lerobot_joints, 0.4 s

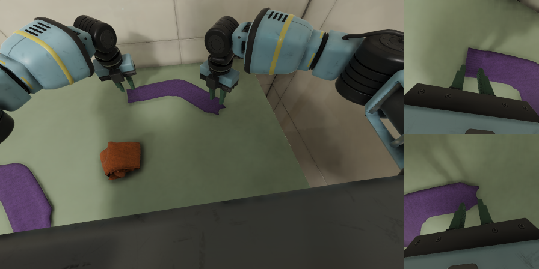R joints 114 21 -94 75 87 -85 99, 590 -119 857, 0 -1 -100, -71 -71 1, 28. L joints 111 20 -88 53 79 -78 43, 696 200 853, 18 2 -98, 16 -99 1, 27. Torso joints 392. Base. Head -8 58. Camera 187 -10 1281, 52 -7 -85, -14 -99 0
{"right_j1.pos": 113.8, "right_j2.pos": 21.5, "right_j3.pos": -93.7, "right_j4.pos": 75.2, "right_j5.pos": 87.1, "right_j6.pos": -84.5, "right_j7.pos": 99.1, "right_grip.pos": 25, "left_j1.pos": 110.9, "left_j2.pos": 20.1, "left_j3.pos": -88.2, "left_j4.pos": 53.0, "left_j5.pos": 78.5, "left_j6.pos": -77.7, "left_j7.pos": 43.5, "left_grip.pos": 25, "t1.pos": 392.4, "forward.pos": 0.0, "left.pos": 0.0, "turn_left.pos": 0.0, "pan.pos": -8.0, "tilt.pos": 58.1}

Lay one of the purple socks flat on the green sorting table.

{"right_j1.pos": 111.9, "right_j2.pos": 21.0, "right_j3.pos": -96.0, "right_j4.pos": 74.3, "right_j5.pos": 85.8, "right_j6.pos": -81.0, "right_j7.pos": 99.1, "right_grip.pos": 23, "left_j1.pos": 108.4, "left_j2.pos": 18.1, "left_j3.pos": -88.2, "left_j4.pos": 48.5, "left_j5.pos": 77.5, "left_j6.pos": -74.9, "left_j7.pos": 41.6, "left_grip.pos": 25, "t1.pos": 392.0, "forward.pos": 0.1, "left.pos": 0.0, "turn_left.pos": 0.0, "pan.pos": -7.9, "tilt.pos": 58.0}
